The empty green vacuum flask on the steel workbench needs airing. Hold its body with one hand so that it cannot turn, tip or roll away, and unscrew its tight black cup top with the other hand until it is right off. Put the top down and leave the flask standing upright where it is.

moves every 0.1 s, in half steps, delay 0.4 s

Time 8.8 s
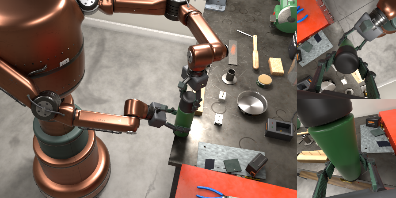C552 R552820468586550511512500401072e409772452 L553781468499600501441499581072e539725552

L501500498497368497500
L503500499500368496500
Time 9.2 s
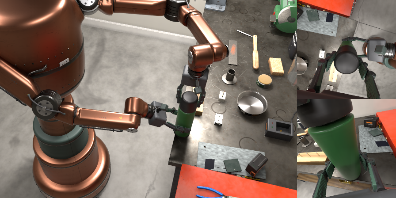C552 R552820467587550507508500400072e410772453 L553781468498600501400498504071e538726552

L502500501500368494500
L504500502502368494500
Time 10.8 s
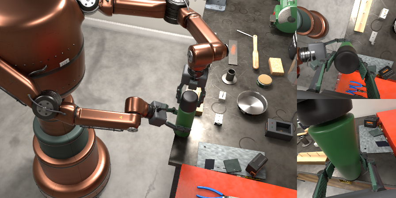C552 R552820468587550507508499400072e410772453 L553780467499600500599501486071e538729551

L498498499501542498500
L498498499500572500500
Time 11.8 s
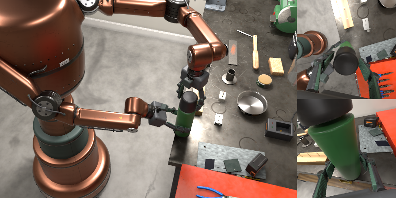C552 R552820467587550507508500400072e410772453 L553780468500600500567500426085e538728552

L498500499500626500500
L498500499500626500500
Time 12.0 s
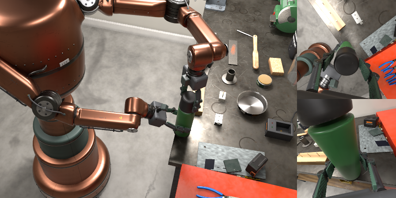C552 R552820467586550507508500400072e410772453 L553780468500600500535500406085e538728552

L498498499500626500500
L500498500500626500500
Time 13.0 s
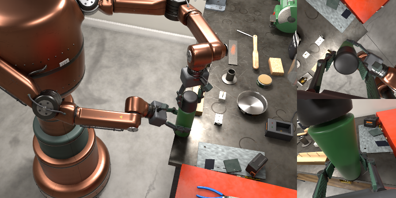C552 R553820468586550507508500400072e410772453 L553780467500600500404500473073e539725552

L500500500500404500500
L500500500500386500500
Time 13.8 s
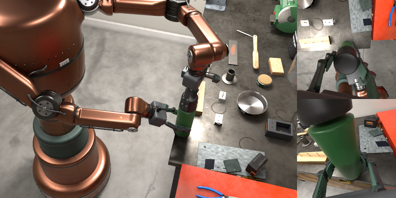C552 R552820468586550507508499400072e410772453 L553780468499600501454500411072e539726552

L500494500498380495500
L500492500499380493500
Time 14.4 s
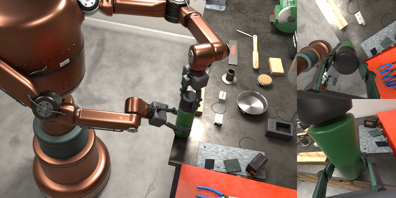C552 R553820467587549507508499400072e410773453 L553780468498600501558502418072e538728551

L498496499500458500500
hold
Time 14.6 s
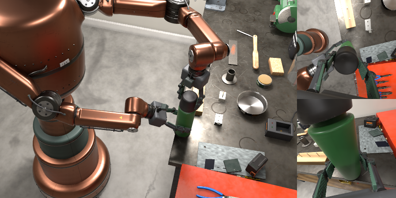C552 R553820467587550507508500400072e410773453 L553779468498600500583502444072e538728552

hold
hold
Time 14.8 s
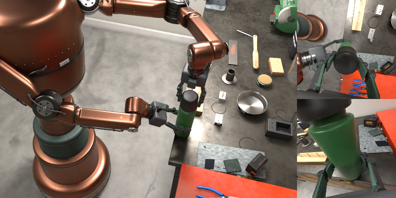C552 R553820467586550507508500400072e410772453 L553779468500600500597500475072e538729552

L500474500
L500448500
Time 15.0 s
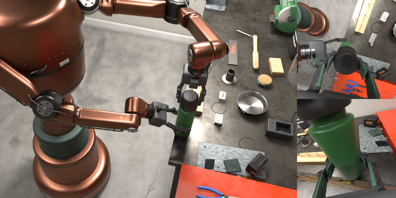C552 R553820467586550507508500400072e410772453 L553778468500600500599500486072e538729551

L500422500e504452495
L497418501e504438495
L497438501e503446499
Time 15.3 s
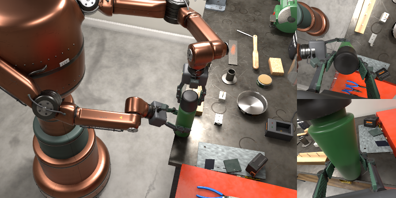C552 R553820467586550507508500400072e410772453 L553778468500600500599500486072e538729551

hold
hold
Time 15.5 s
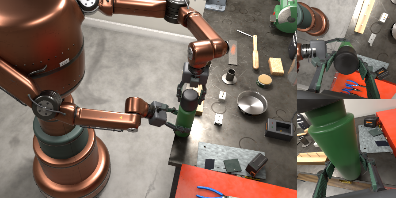C552 R553820467586550507508500400072e410772453 L553775468500600500599500485072e538728551

hold
L521500496500504500500
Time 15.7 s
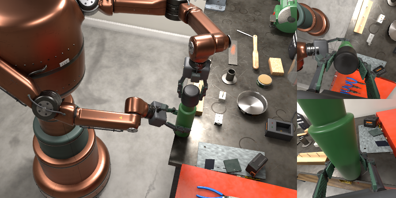C552 R552820467587550507508500400072e410772453 L553768468500600500599500485072e539723551

L547498492500510500500
L578498485500514500500
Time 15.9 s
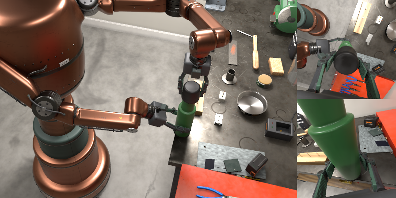C552 R552820467587549507508500400072e409772453 L553764468500600500599500486072e539719551

L595502481500518500500
L599518481499522497500
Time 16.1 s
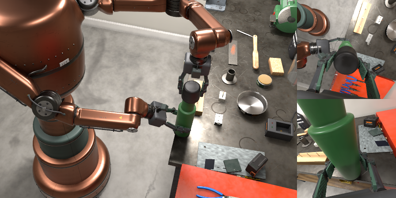C552 R552820467586550507508500400072e410772453 L553764468500600500599500485072e539719551

L594540483499526497500
L578570485500526496500
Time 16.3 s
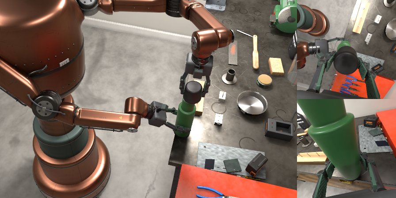C552 R552820467587550507508500400072e410772453 L556764467500600500599500483072e539719549

L561596489499524497500
L543616492500522496500
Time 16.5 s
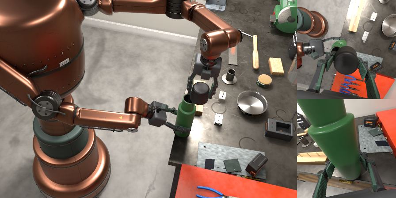C552 R552820467586550507508500400072e410772453 L564764466499600501598502478072e539719546

L531626494499520497500
L519632497499518497500
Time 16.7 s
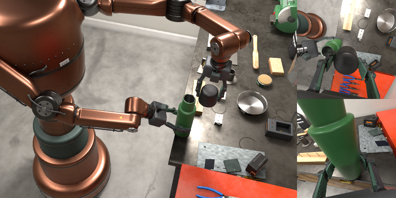C552 R552820467586550507508500400072e410772453 L573767464499600500596502471072e539719541

L513634499499514497500
L507636499499510497500
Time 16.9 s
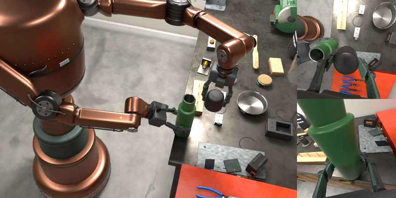C552 R552820467586550507508500400072e410772453 L579774463499600501593502464072e538722538

L503634499498506499500
L500626500498504499500
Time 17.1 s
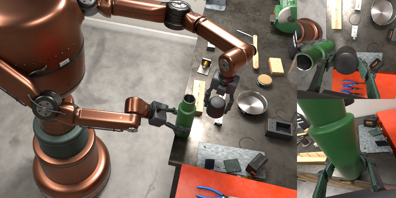C552 R552820467586550507508500400072e410772453 L582785462499600501591501458072e538726536

L498614499
L500594500
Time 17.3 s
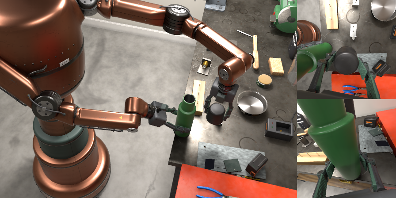C552 R552820467586550507508500400072e410772453 L583796462499600501589501454072e537731535

L500574500
L498552499
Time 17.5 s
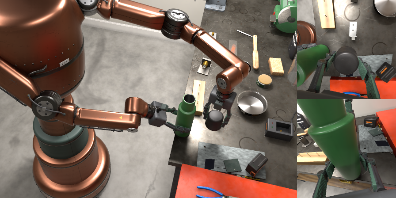C552 R552820467586550507508500400072e410772453 L584808462499600501588501452072e536736534

L498534499
hold
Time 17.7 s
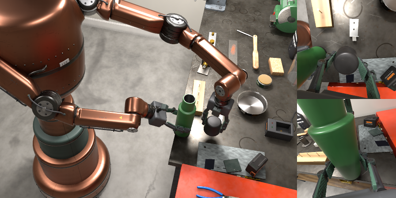C552 R552820467586550507508500400072e410772453 L584819462499600500587501451072e535741533

L499506502
hold
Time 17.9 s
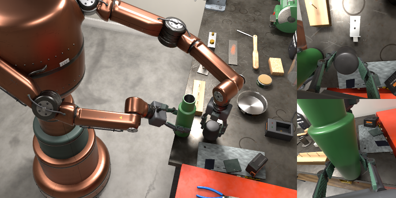C552 R552820467586550507508500400072e410772453 L584826462499600500587501451072e534744531

hold
R500498500500500500524 L499502502500500500518
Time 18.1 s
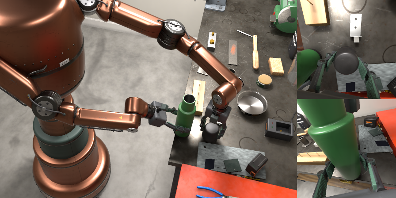C552 R552820467586550507508500400072e410772453 L584830462500600500587500451072e533746530

hold
hold
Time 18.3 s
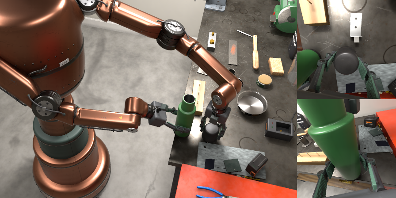C552 R552820467586550507508500400072e410772453 L584830462500600500587500451072e533746530

L498500499
hold
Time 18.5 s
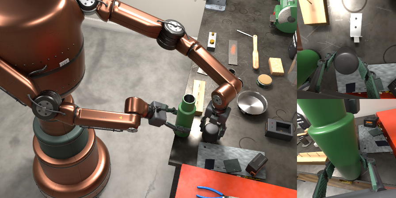C552 R552820467586550507508500400072e410772453 L584830462500600500587500451072e533746530

hold
R489494500 L500484500
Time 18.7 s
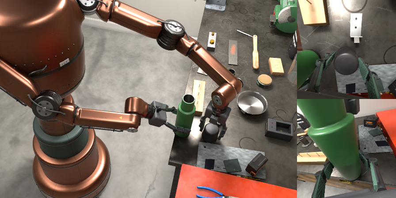C552 R552820467586550507508500400084e410772453 L584831462500600500587500451082e533746530

R474484500 L500458500
R451474497 L499428502496500498500
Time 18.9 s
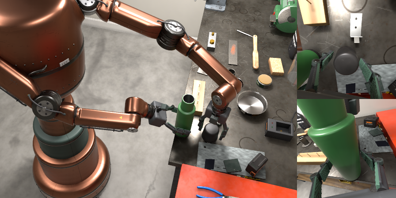C552 R552820467586550507508500400096e410772453 L584831462500600500587500451090e533746530

R435462494 L500408504491500496500
R425458492 L502404510483500495500
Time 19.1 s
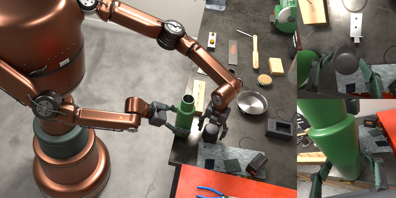C552 R552820467586550507508500400096e410772453 L584831462500600500587500451090e533747530

R422454495 L509412515472500495500
R424456496 L516424524464500493500e507482616
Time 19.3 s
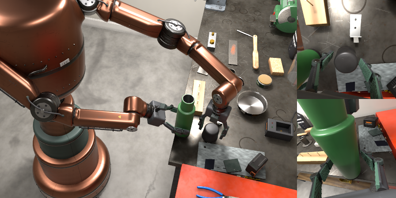C552 R550819467587550507508500400096e408773452 L584827462500600500587500451090e533745531

R422454495 L523432533458500491500e501488626
R424456494 L529438545458500491500
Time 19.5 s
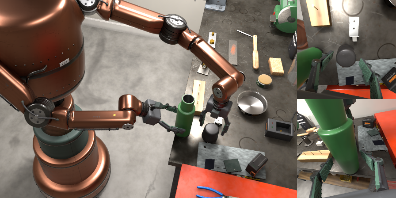C552 R544816467587550506508500400096e403777448 L584819462501600497587497451090e535742535

R428458496 L534446553462500493500
R443468496 L530458547470500494500
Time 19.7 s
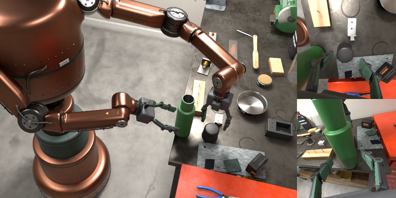C552 R538812466587549506507500400096e396781444 L585812464503599488587491452090e536739542

R468480499 L519476532482500497500
hold
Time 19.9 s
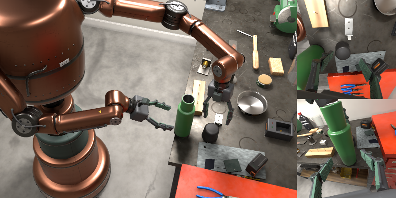C552 R531808466587550506507500400096e390784441 L587806467506597476587483453090e537738553

R498500499
L499502497
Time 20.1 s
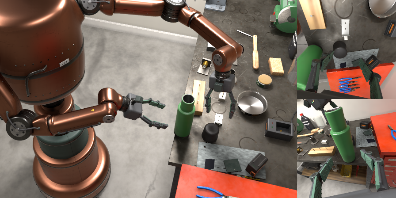C552 R524804465587550506507500400096e383787438 L591800473509593464586474456090e535736568

L498500499
hold
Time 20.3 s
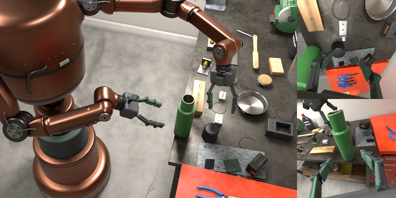C552 R522803465587550506508500400096e382787437 L592799474510591461586472457090e535735570

hold
L497498501
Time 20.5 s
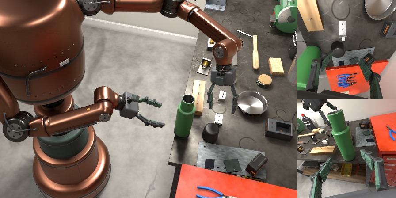C552 R522803465587550507508500400096e382787437 L592799474510591460586472457090e535735571

hold
hold
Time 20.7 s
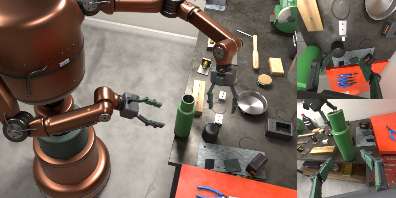C552 R522803465587550507508500400096e382787437 L592800474510591460586472457090e535735571

R497498501
hold
hold
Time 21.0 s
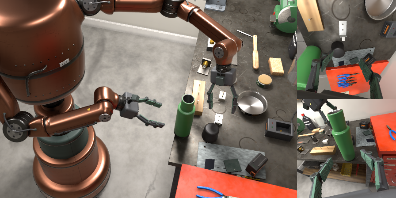C552 R522803465586550507508500400096e382787437 L592799474510591460586472457090e535735571

hold
hold
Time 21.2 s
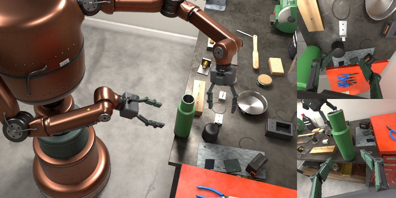C552 R522803465586550507508500400096e382787437 L592799474510591460586472457090e535735571

hold
hold
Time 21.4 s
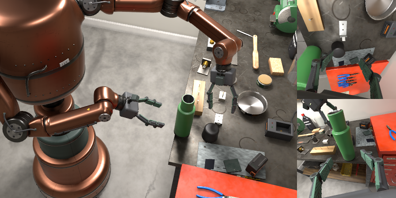C552 R522803465586550507508500400096e382787437 L592799474510591460586472457090e535735571

hold
hold
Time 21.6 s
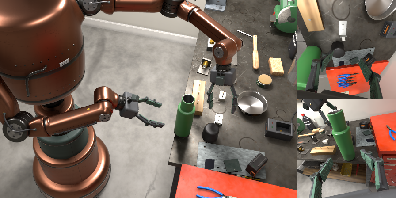C552 R522803465586550507508500400096e382787437 L592799474510591460586472457090e535735571

hold
